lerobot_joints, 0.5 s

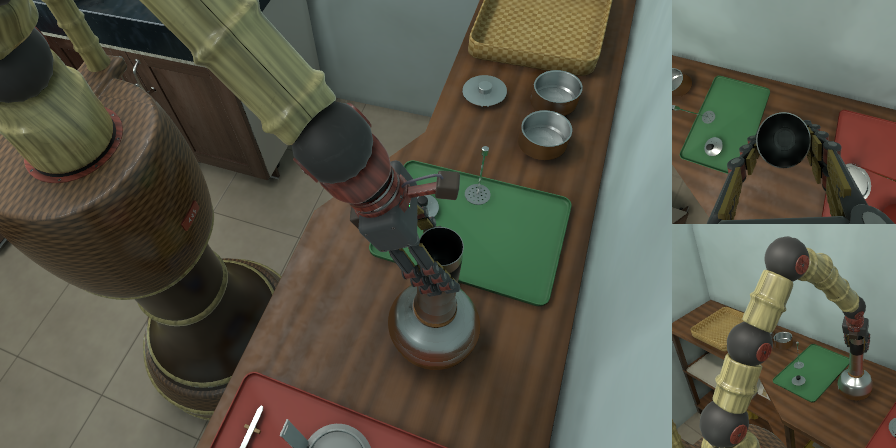R joints 11 34 -2 108 29 20 130, 716 -81 273, 41 9 -91, 23 -97 0, 59. Torso joints 350. Base. Camera 766 -427 930, -27 47 -84, 94 31 -13
{"j1.pos": 10.6, "j2.pos": 33.5, "j3.pos": -1.8, "j4.pos": 107.8, "j5.pos": 29.4, "j6.pos": 19.8, "j7.pos": 130.1, "grip.pos": 45, "t1.pos": 350.0, "forward.pos": 0.0, "left.pos": 0.0, "turn_left.pos": 0.0}

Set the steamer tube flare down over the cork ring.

{"j1.pos": 10.7, "j2.pos": 33.6, "j3.pos": -1.8, "j4.pos": 107.7, "j5.pos": 29.4, "j6.pos": 20.0, "j7.pos": 130.1, "grip.pos": 55, "t1.pos": 350.1, "forward.pos": -0.1, "left.pos": 0.0, "turn_left.pos": 0.0}
